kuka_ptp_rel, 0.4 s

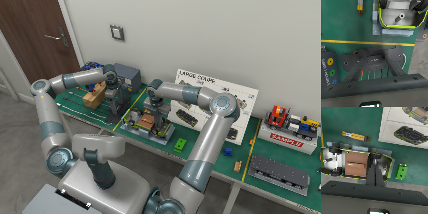R joints 116 10 -104 101 -67 77 -95, 522 45 868, 0 0 -100, 0 -100 0, 1. L joints 103 57 -96 106 98 -92 -30, 577 347 823, 0 0 -100, -98 -19 0, 80. Torso joints 499. Base. Camera -214 -372 1880, 61 33 -72, 44 -90 -4

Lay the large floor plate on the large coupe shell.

R: GRIP(0.3)
L: PTP_REL {A1 -0.06, A2 0.00, A3 0.02, A4 -0.12, A5 0.02, A6 -0.02, A7 -0.12}
L: GRIP(49.9)
